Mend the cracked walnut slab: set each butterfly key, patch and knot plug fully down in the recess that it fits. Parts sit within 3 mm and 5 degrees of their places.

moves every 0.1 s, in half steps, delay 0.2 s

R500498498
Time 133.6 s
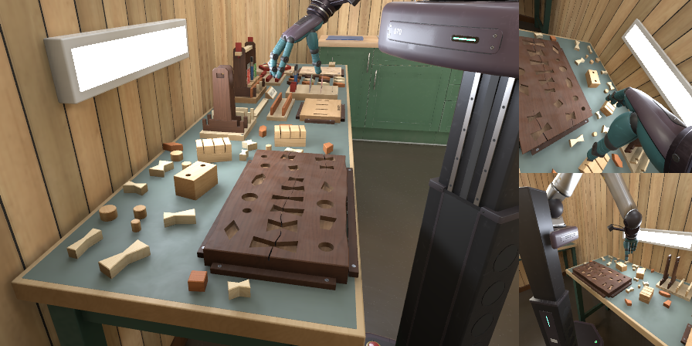C526 R525544491500600500408500460096t515488623i521606624m504606625r487607622l472604602e557417462

hold
Ri501500500r500489501l500498501
Ri502500500m501500500r500458494l502476507
Ri502500500m502500500r502437467l506446496
Rm502500500r503451448l507440468
Rl505463455
Rl501490466
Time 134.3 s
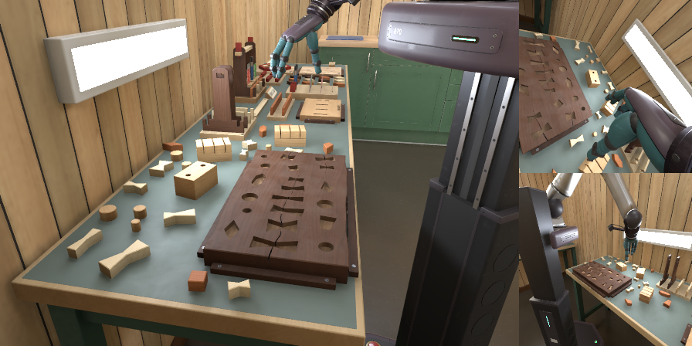C526 R525544491500600500408500460096t515488623i523605624m505606625r488561612l474575609e557417462

Rl500500486
Rr500500495l500501494
R501500496
R499504496499500498500
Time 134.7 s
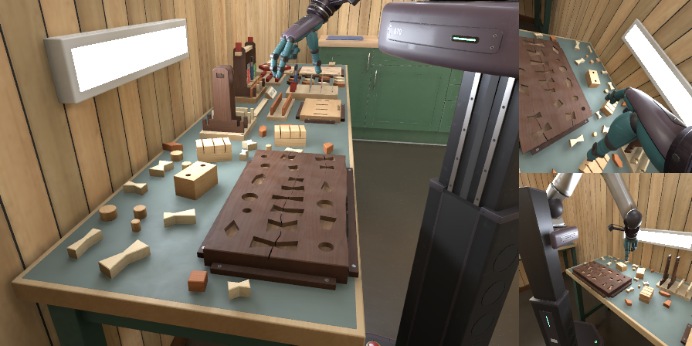C526 R525544491500600500408500460096t515488623i523606624m506606625r490540571l478538563e557417462

R498512493498502491500e495506503
R496520493496504484500e490508506
R492528490495506480500e488512507
R488534491496510474500e481516510
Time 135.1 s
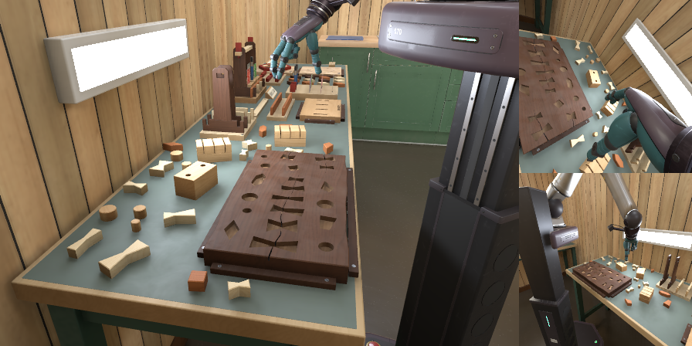C526 R525545491501600499408501460096t515488623i523606624m506606625r490540566l479539560e556417462

R482542491497512470500e477520509
R475546492500514467500e473524510
R469550494504518468500e468528510
R457550499508520469500e466530512
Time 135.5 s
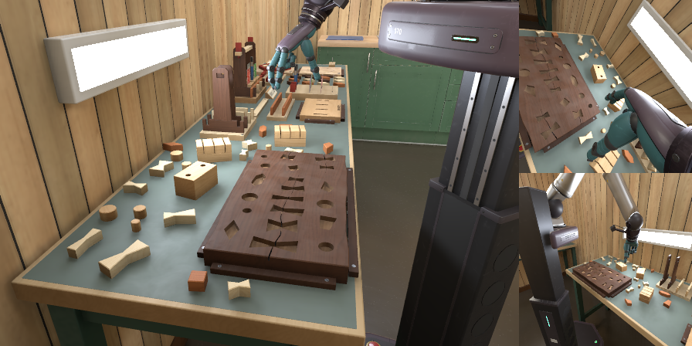C526 R524550490515599496407512465096t515488623i523606624m506606625r490540566l479539560e554420464

R446552503513524472500e462532511
R431550505518526478500e460536510
R416548505520530487500e459538508
R402544504522530495500e459538506
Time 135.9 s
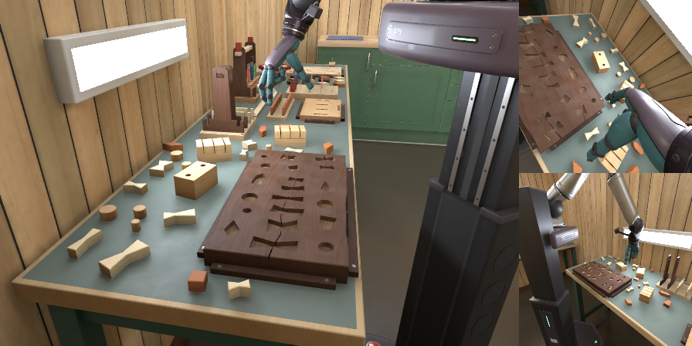C526 R518559490532595496408530475096t515488623i523606624m506606625r490540566l479539560e548425466

R388540500522532504500e457540506
R378534493522530512500e458540504
R367526486519530521500e460538502
R363520479515528529500e463538501
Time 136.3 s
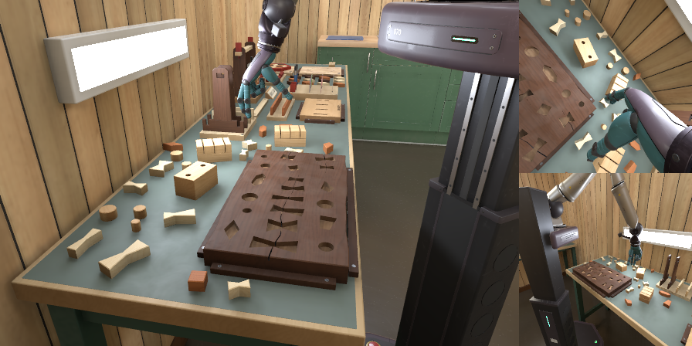C526 R504567491538593501408538494096t515488623i523606624m506606625r490540566l479539560e541431467

R365512471510526534500e465536499
R371506465504522534500e467536500
R382500461500520533500
R395496459496516532500
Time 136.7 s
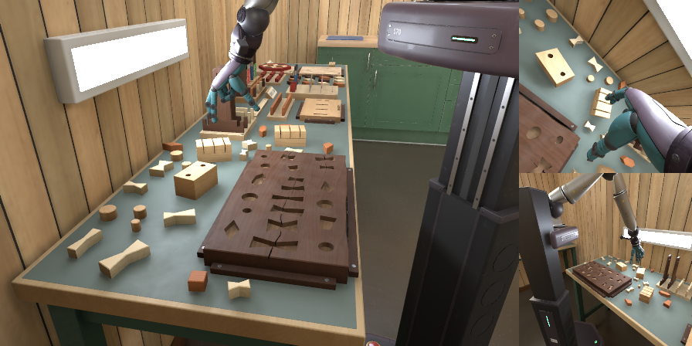C526 R481571489526596505404525513096t515488623i523606624m506606625r490540566l479539560e535437467

R411492462496514530500e480524499
R430492466496510524500e484520498
R449492474495506519500e486514497
R470494482e494510500
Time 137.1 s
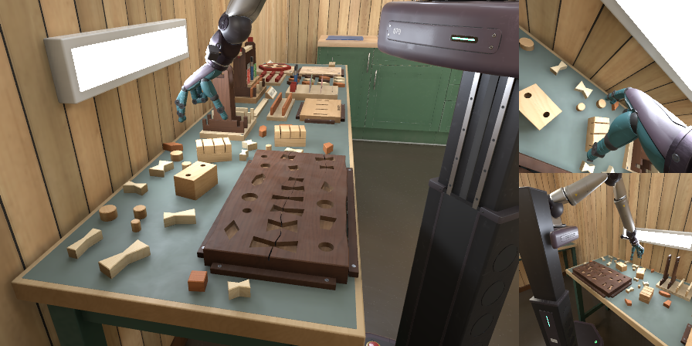C526 R462571482509600502403508522096t515488623i523606624m506606625r490540566l479539560e530442466

hold
hold
hold
hold
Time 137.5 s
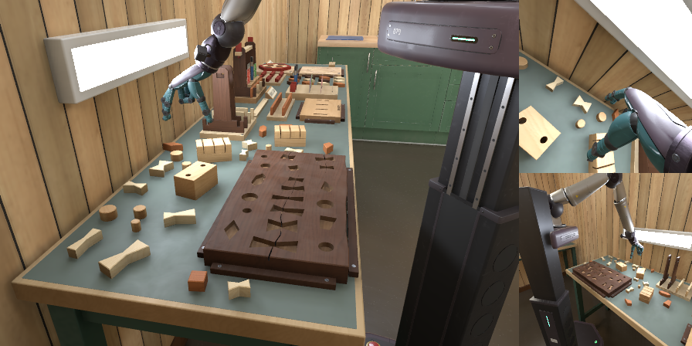C526 R454570479501600500403501525096t515488623i523606624m506606625r490540566l479539560e528444466

hold
hold
hold
R504498499
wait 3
R489508495t500506501i500491501m500493500
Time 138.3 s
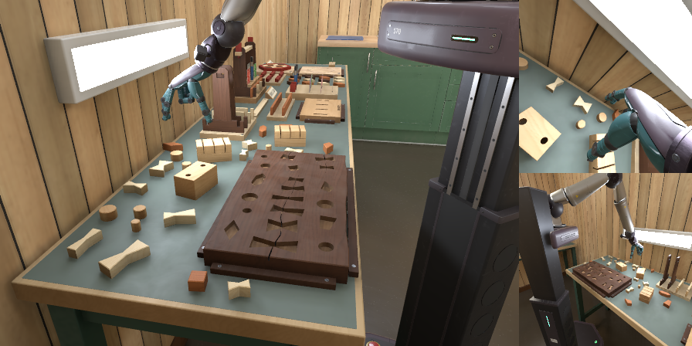C526 R455570479500600500403500525096t515488623i523606624m506606625r490540566l479539560e529444466

R473520493t500512501i500485501m500488500
R450544487t500514501i501487500m500488500
R431564486t500513500i501489500m500488500
R422580484t500512500i500488500m500488500
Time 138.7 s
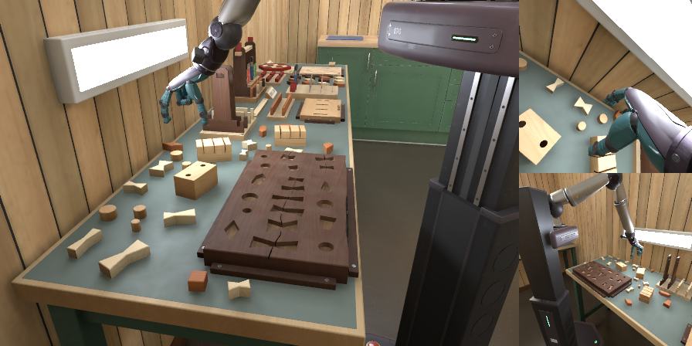C526 R452572478500600500403501525083t515497624i523593626m506597625r490540566l479539560e527445466

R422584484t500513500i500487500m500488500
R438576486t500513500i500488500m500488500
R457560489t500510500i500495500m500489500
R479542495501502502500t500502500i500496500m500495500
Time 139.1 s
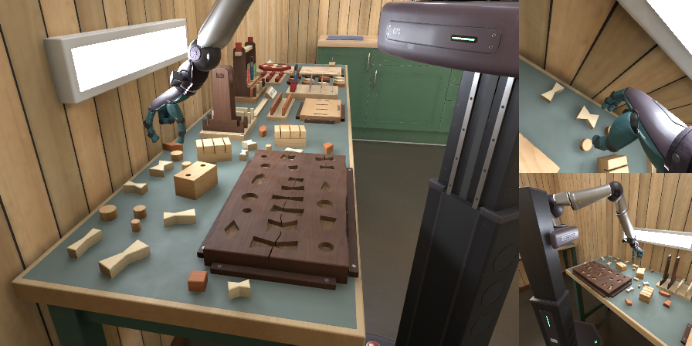C526 R439585476501600499403501525052t515513624i524578625m506582625r490540566l479539560e517458462

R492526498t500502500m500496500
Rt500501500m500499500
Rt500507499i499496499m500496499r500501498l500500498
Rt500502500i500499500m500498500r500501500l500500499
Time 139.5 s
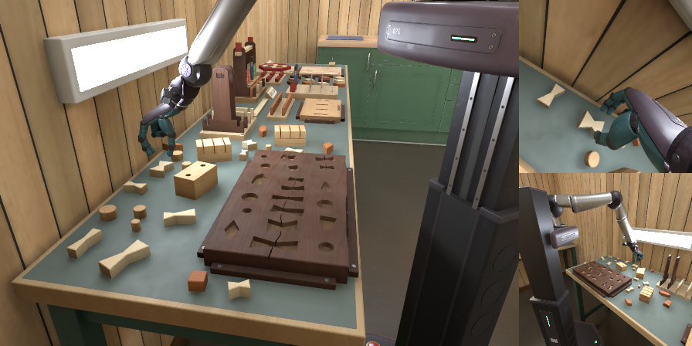C526 R435592475500600500403500525039t515519624i524573625m506574625r490540566l479539560e513468460

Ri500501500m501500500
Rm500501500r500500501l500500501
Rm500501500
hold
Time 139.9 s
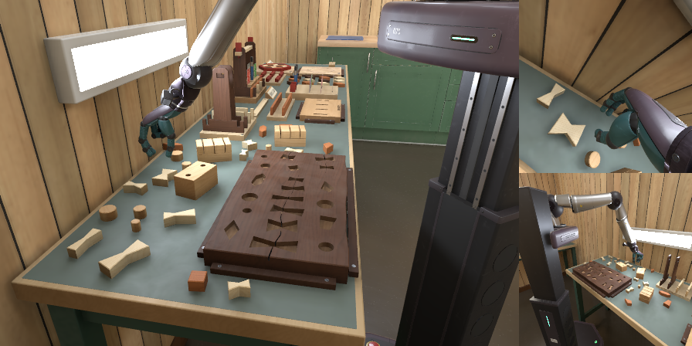C526 R435592475500600500403500525035t515522624i524572625m506572625r490541566l478539559e513469460

hold
R508496486
R512496470500498500500
R522494448
R525492434500496500500
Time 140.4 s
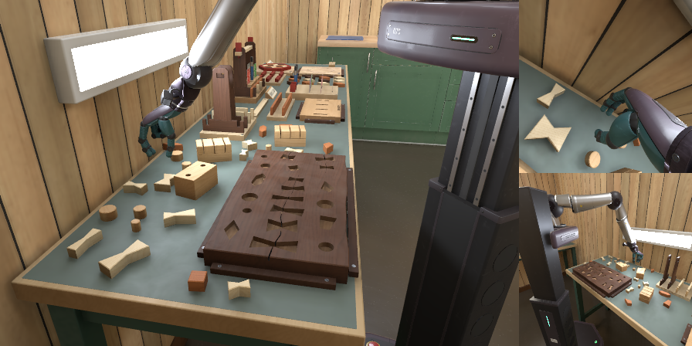C526 R435592475500600500403500526036t515521624i524573625m506572625r490541566l478539560e512469459

R527492435
R522494446
R517500467
R511506482
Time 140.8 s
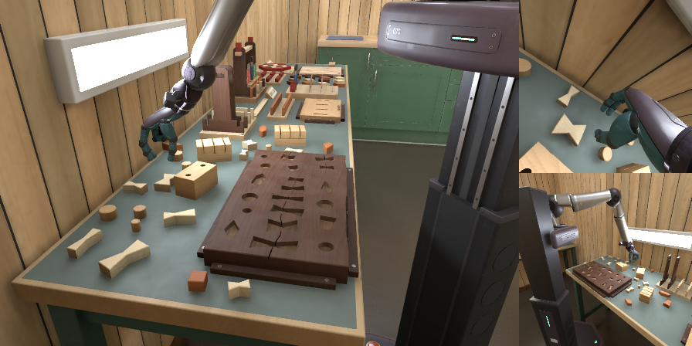C526 R438592466500600500403500524036t515521624i524573625m506572625r490541566l478539560e510464455

R506506493
R503504497
hold
hold
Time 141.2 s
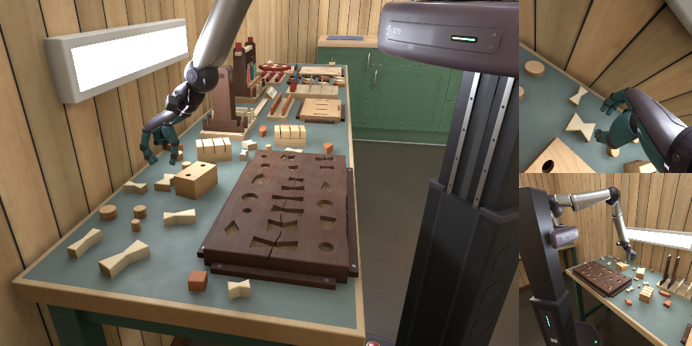C526 R440592462500600500403500524036t515521624i524573625m506572625r490541566l478539560e508462453

hold
R502498499500494500500
R503498497502486500500
R505498495504474499500
R505498495506466500500
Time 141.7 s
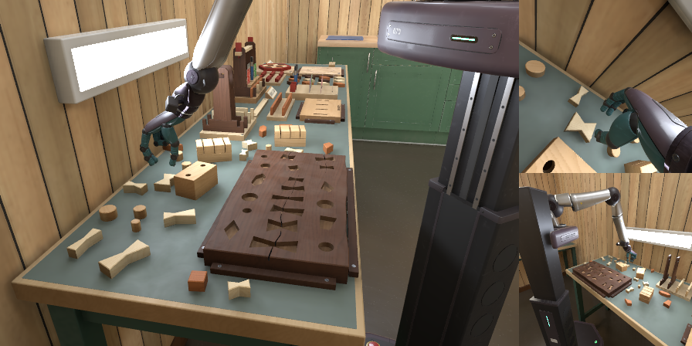C526 R440593462500600500403500523036t515521624i524573625m506572625r490541566l478539560e508463453

R506498493506458500500
R506498493506454501500
R506498491506452501500
R506496491508452502500
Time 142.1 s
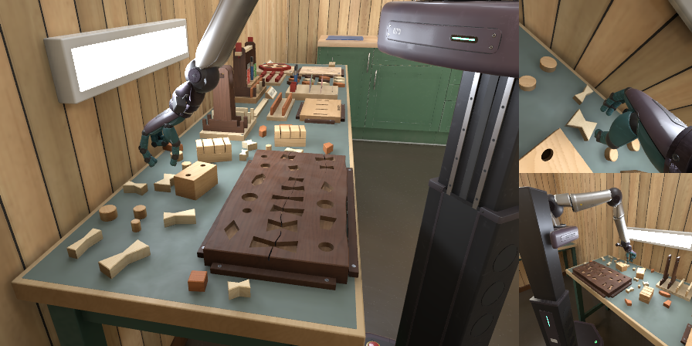C526 R440593461501600503400500506036t515521624i524573625m506572625r490541566l478539560e513465460

R506496491508452502500
R506496491508452502500
R506496491505452503500
R508496494505452503500
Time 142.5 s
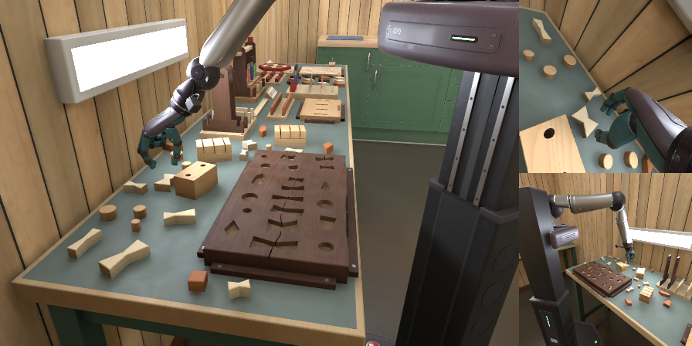C526 R441593460499600507402500479036t515521624i524573625m506572625r490541566l478539560e524472470

R508496494505452503500
R508496492507452504500
R506496491507452506500
R507498489505452505500
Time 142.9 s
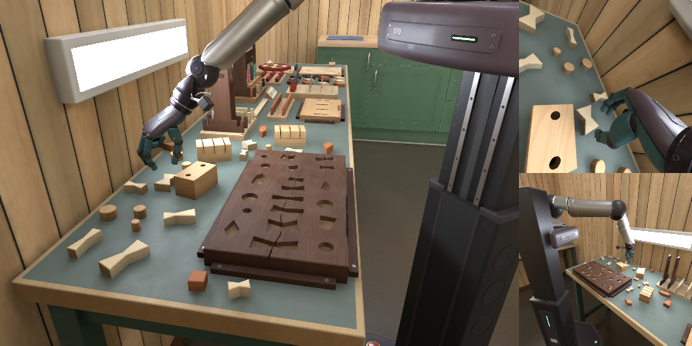C526 R442592459495599510412500453036t515521624i524573625m506572625r490541566l478539560e535484477

R508498492505452505500
R509498490505452505500
R508498492504452507500
R508498492504450507500
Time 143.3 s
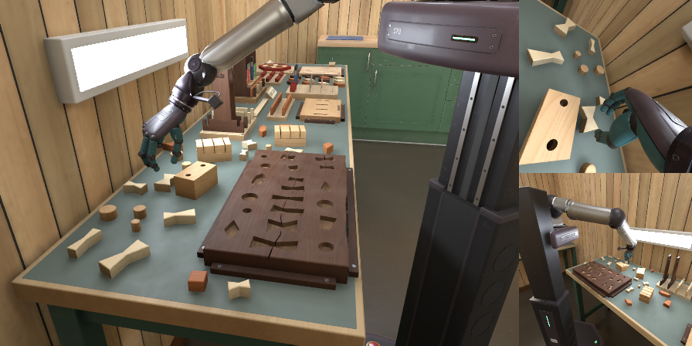C526 R442592457490599511428500431036t515521624i524573625m506572625r490541566l478539560e540493479

R508496492504450507500
R506498491502452507500
R506498491502454507500
R506498491503456505500
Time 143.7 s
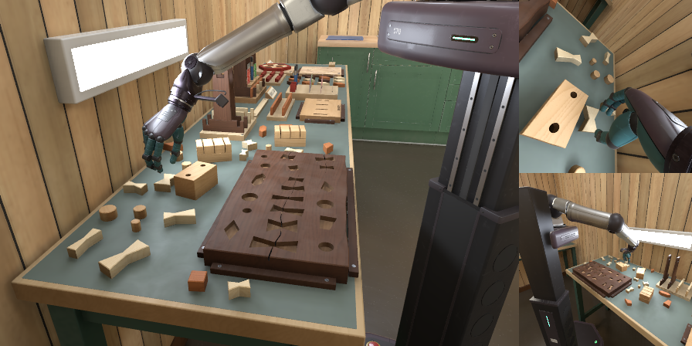C526 R443592456483598510450500414036t515521624i524573625m506572625r490541566l478539560e540499478

R506498493503464505500
R505498495501472502500t500494500i500506500m500506500
R505504497500484502500t500482500i500517500m500517500
R503506497m500516500
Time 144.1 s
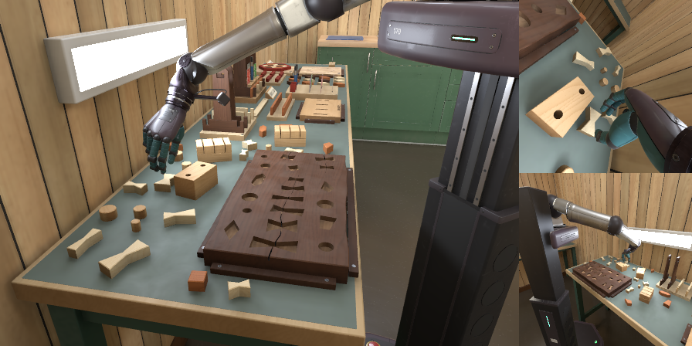C526 R444592455478597506473500404036t515521624i524573625m506572625r490541566l478539560e538501476

R503508497
hold
hold
R502498500502500500500
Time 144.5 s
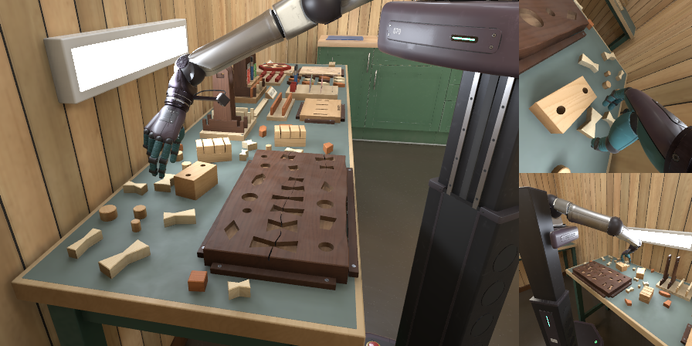C526 R444593454477597504480500402069t515505625i524589625m506589625r490541566l478539560e537503474

hold
hold
R502514499
R502528499t500501500i500499500
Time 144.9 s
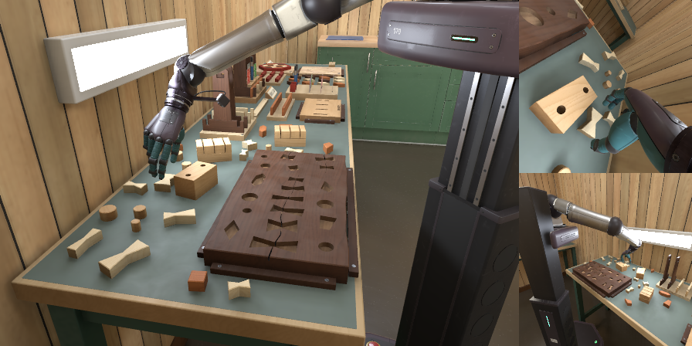C526 R444593454476597505480500402071t515503624i524589625m506590625r490541566l478539560e537503474

R500540498t500506500i500496500m500497500r500500499l501500499
R500540500t500505500m500495500r500499500l501500500
R500534498t500505500m500497500
R502526499t500501500i500499500m500498500
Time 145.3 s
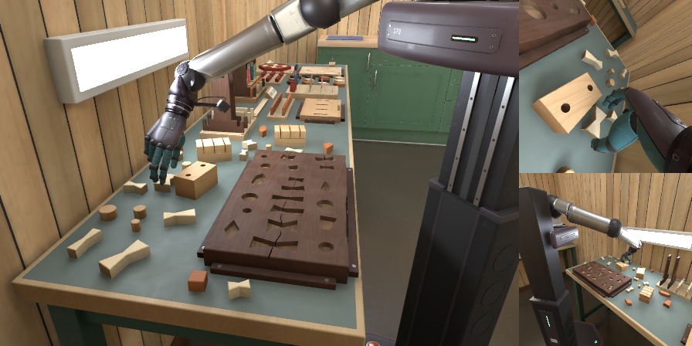C526 R444597455476597505480500402066t515507624i524587625m506588625r490540566l479539559e536505473

Ri500499500e498518493
R502506499r500501500
hold
Rt500505500i500494500m500495500
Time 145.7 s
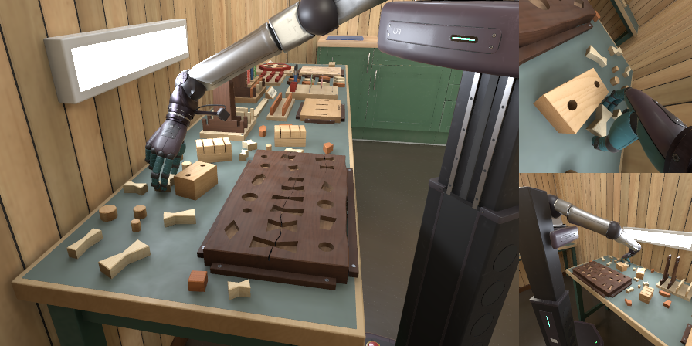C526 R444602454477597505480500402062t515509624i524585625m506585625r490540566l479539559e535508471

hold
Ri500496500m500496500
Rt500504500r500500499
Rt501511499i500496500m500496499r500500497l500500498
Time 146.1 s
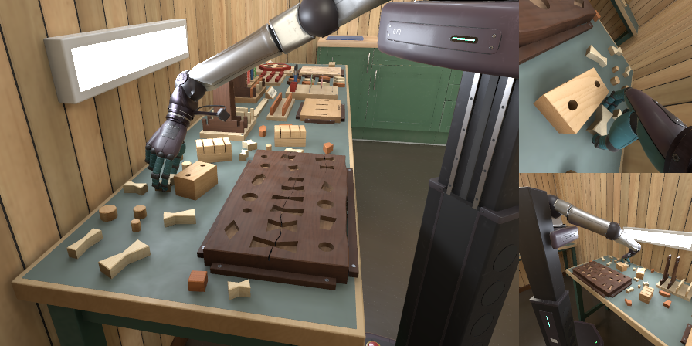C526 R444602454476597505480500402054t515512624i524581625m506581625r490540566l479539560e535509471

Rt501516498i499493499m500493498l500500497
Rr500500497
Rt500513498i499491499m500493499r500500497l501500497
Rt500511499i500493500m500494500
Rt500509499i500494500m500495500r500500497l501501498
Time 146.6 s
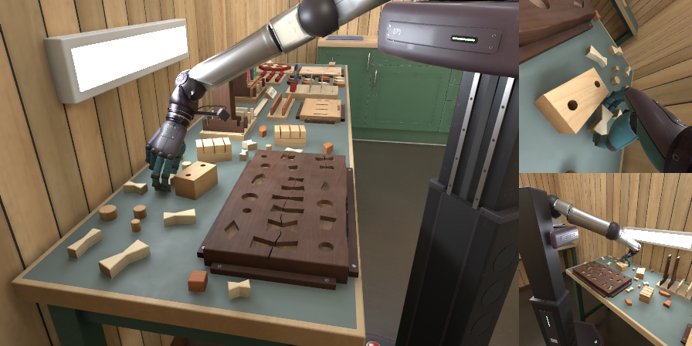C526 R444602454476597505480500402051t515514624i523580625m506580625r491540563l479539557e535509471

Rt500508500i500495500m500496500r499500497l500500498
Rt500507500i500496500l500500498
Rt500506500i500497500m500497500r500501498l500501499
R502488499t500505500m500498500r500502500l500501500
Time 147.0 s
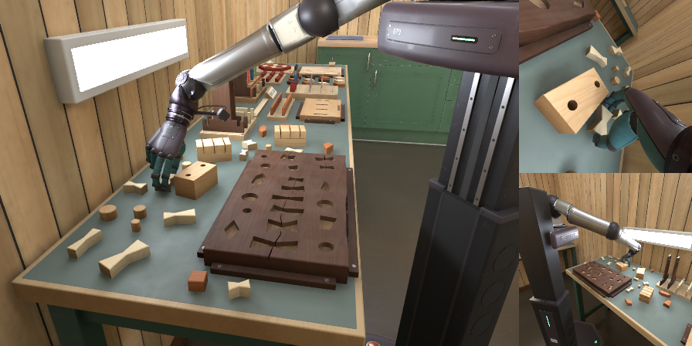C526 R444602454476597505480500402052t515513624i524580625m506580626r490540559l479540554e535509471

R502470499m500498499r500501501l500501501
R505444497500502500500
R510418494500506500500t501507499m500497499l500500501
R521410483500514500500t501508499i499496499
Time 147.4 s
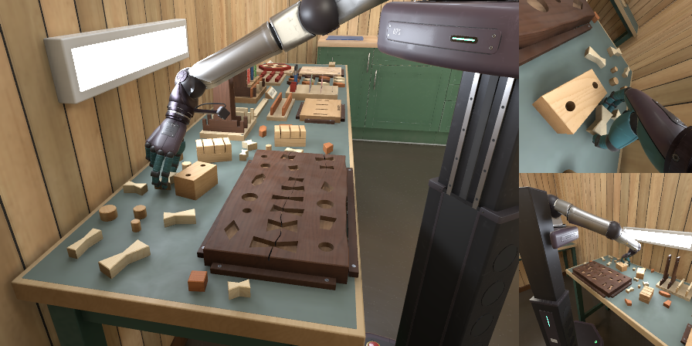C526 R444600454476597505480500402053t515512625i524580626m506580625r490541559l479541554e535508471

R539420469500526500500t501509499m500496499r500501499l500500499
R556442452500538500500r500501498e572430550
R567464441500544500500t501508500i500496500e566428542
R573478434500548502500m500497500e542414529
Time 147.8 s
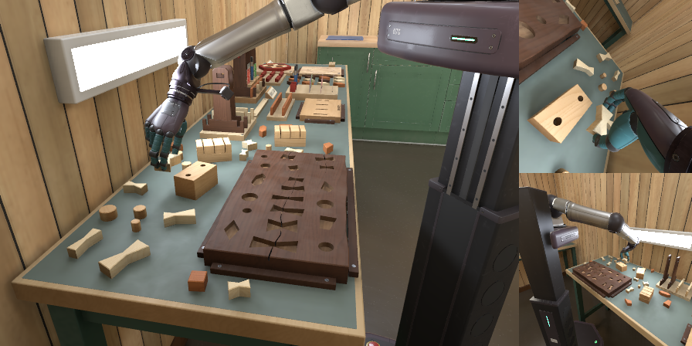C526 R447586452477597508471501404052t515513624i524580625m506580625r490542559l478541554e541498478

R576488431498548501500t500507499e507386514
R577494427498548501500
R580500423496548499500
R579498425496548499500t500506500
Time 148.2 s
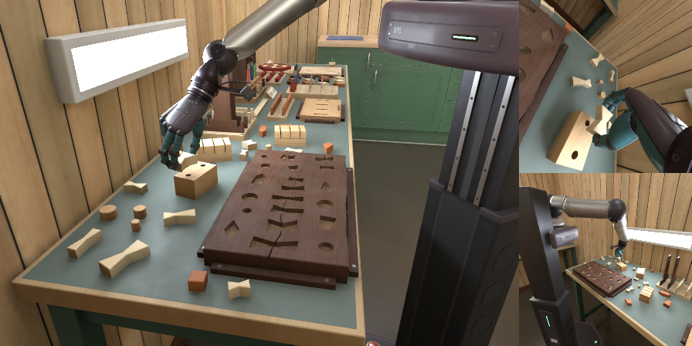C526 R458583442479597514446501416052t515513624i524580625m507580625r490542558l478541553e549483484

R578496429498550500500r500500501
R577496435500552502500i499497500
R578498439502552500500m500498500l501500501
R579500440504552501500
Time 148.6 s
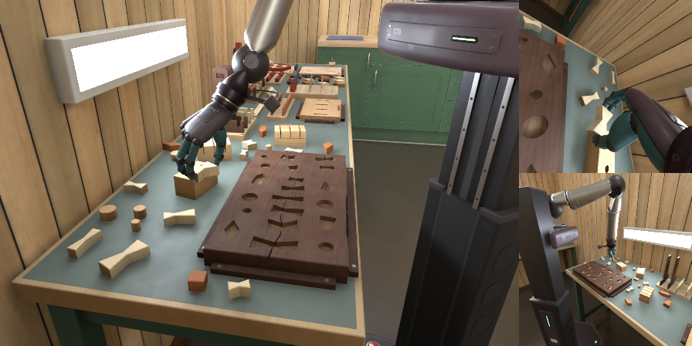C526 R472583429485597516426500433053t515512625i524580625m507580625r490542558l478541553e529456471

R582502437504550499500t501507499m500497499
R583504433502550499500e440530437
R586504431502550499500l500500499e448552447
R586504429502550500500i500496500e451566458
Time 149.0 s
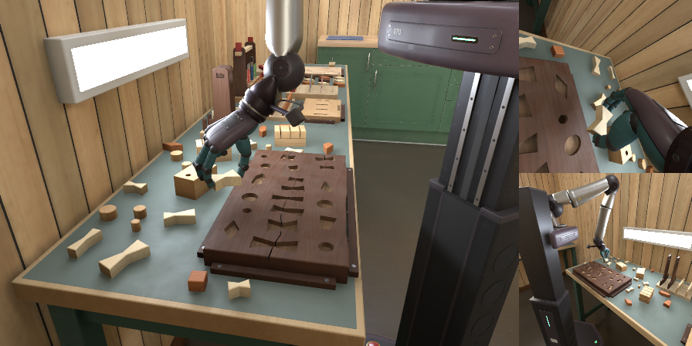C526 R484583419490597521410500457052t515513624i523580626m507580625r490542559l479541554e513449454

R586506429502548500500
R584508429502548500500
R581510432500546498500
R571512440500542498500e467604460
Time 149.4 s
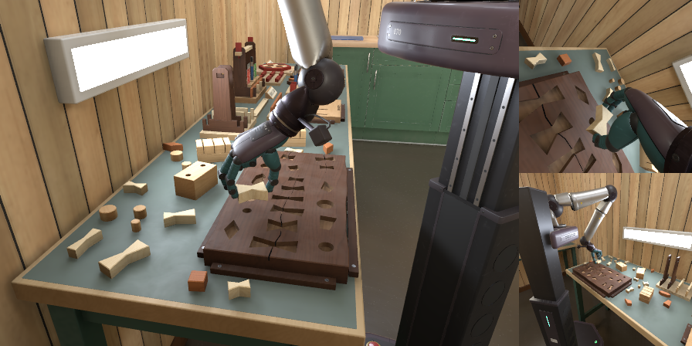C526 R498584407496597523401500484052t516513624i524580626m507580625r490542559l479541553e504458446

R557514455500532500500
R539516471502522500500t500506500l500500501
R520516485
R508514494
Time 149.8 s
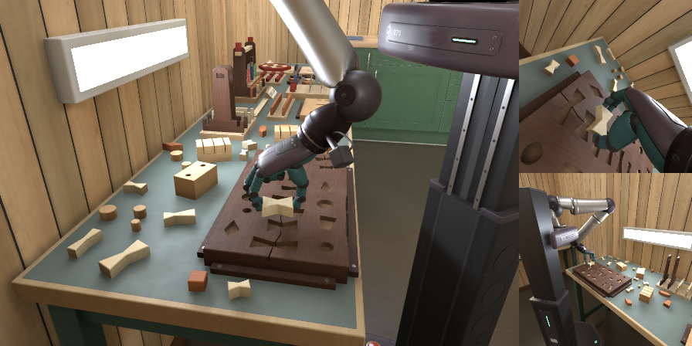C526 R509586398502597524400500507052t516513624i524580626m507580625r490542559l479541553e499475439

Rm499498500
R502502500
Rt500507500
hold
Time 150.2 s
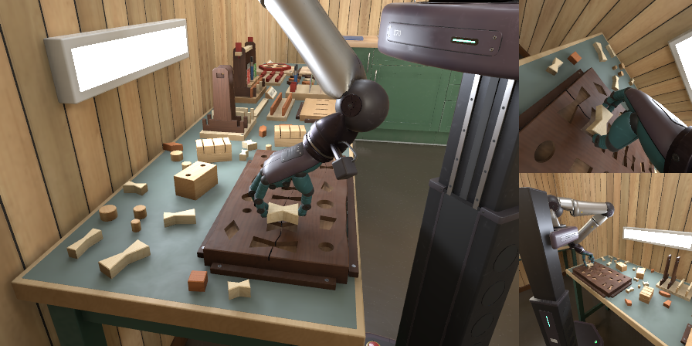C526 R511588396503597525401500510053t515512624i524580626m506580625r490542559l478541554e498480437

hold
Rt500507499m500497499
hold
hold
hold
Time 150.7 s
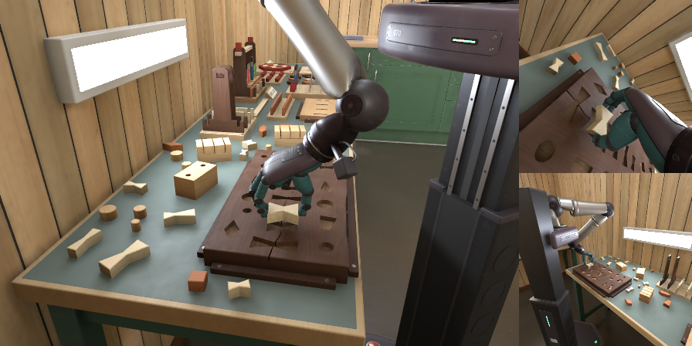C526 R511588396503597524400500510052t515513625i524580626m506580625r490542559l478541554e498480437

hold
R501500502
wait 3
R500508500498500501500
R500514500496500501500
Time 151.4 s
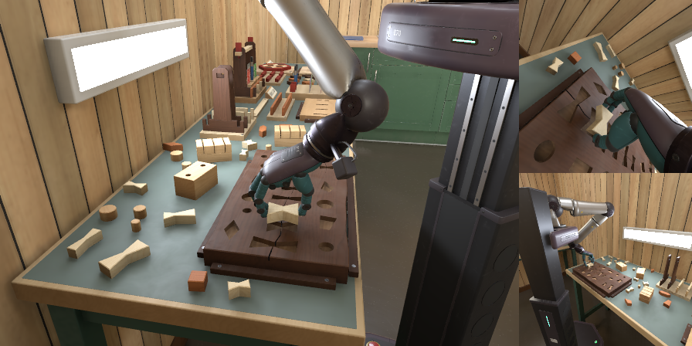C526 R511589396503597524400500510052t515513624i524580626m506580625r490542559l478541554e498480437

R502520500
R502518500
R502516500e503516505
R502512500
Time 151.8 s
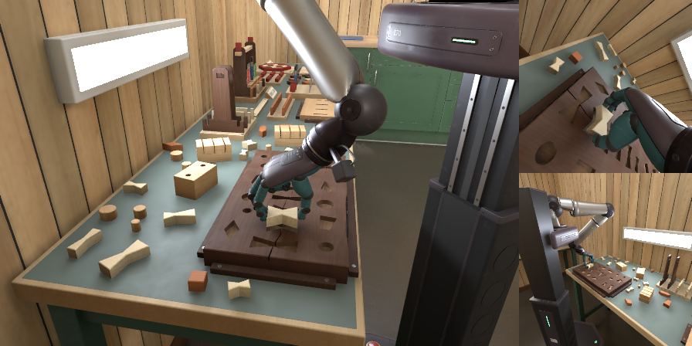C526 R511591396502597523400500510052t515513624i524580626m506580625r490542559l478541554e498481437

R502510500
R502508500
Rt499506500
hold
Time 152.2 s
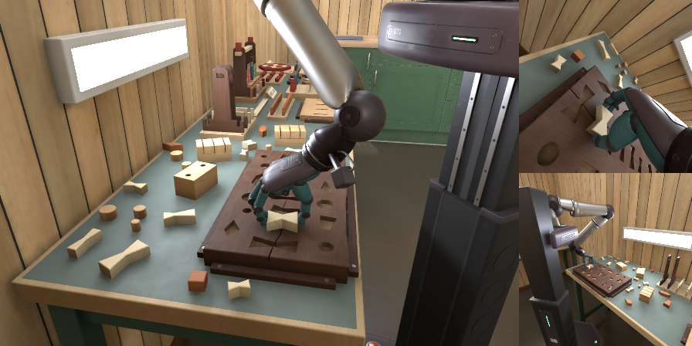C526 R511593396502597523400500510052t515513624i524580626m506580625r490542559l478541554e498484438

R502500500
hold
Rt500508499i500496499l501500499
Rr500500499
hold
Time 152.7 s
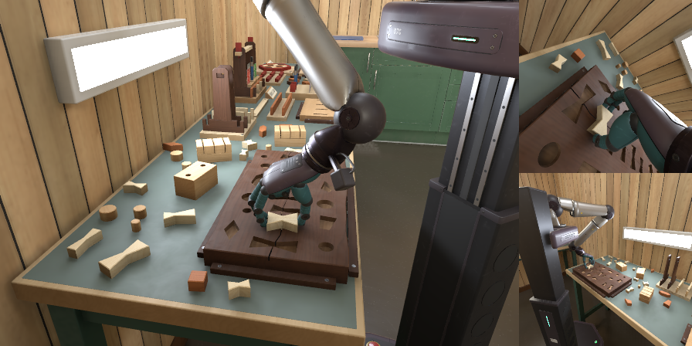C526 R511594396502597523400500510053t515512625i524580626m506580625r490542559l478541554e498485437

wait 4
Rt500505500i500497500m500498500
Rt500502500i500499500m500499500
R502500500t500499500i500501500m500501500
Rt500497500i500503500m500503500
Rt500495500i500505500m500505500
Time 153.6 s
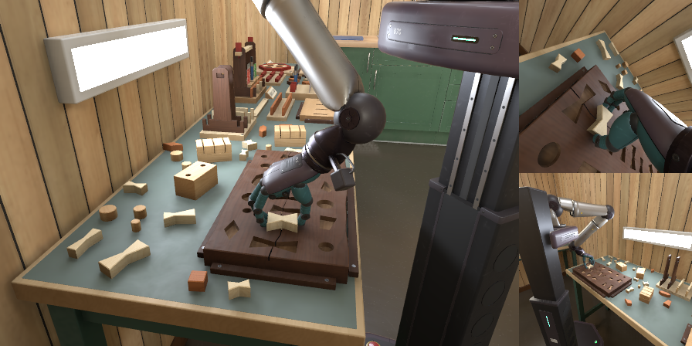C526 R511594396502597523400500510053t515512624i524580625m506581625r490542558l479541553e498485437

Rt500495500i500507500m500505500r500500502l500499502
Ri500507500r500500504l500498503
Rt500499500i500505500l500499505
Rt500499500m500502500r499500503
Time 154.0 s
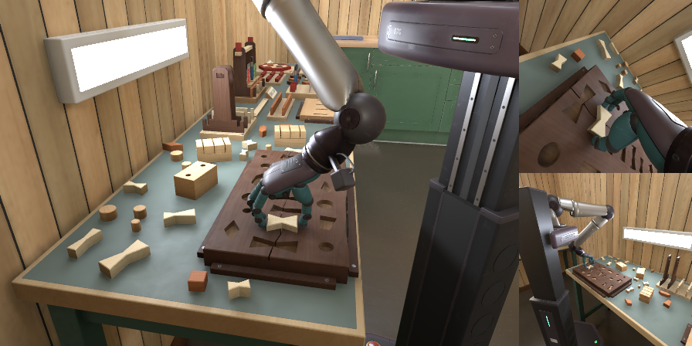C526 R511594396502597523400500510062t515508624i524585625m506585625r490542559l479540553e498485437

R502498500i500499500l500500503
R502494500i500499500r500500502
R498482501
R485468500498502500500t501506500i500494500m500494500r500498503
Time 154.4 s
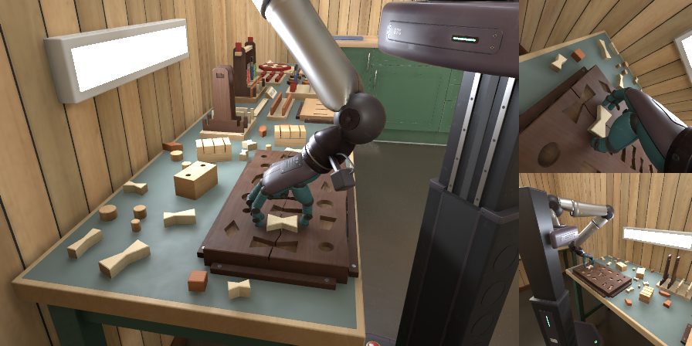C526 R511594396502597523400500510068t515506624i524589625m506588625r490542563l479539558e498485437

R454462501496506501500t501512500i500487500m500488500
R422462498494508500500t500512500i500488500m500488500e510428525
R391470497491510502500t500511500i500488500m500488500e514432526
R375478497489510501500t500510500i500490500m500490500e515438522
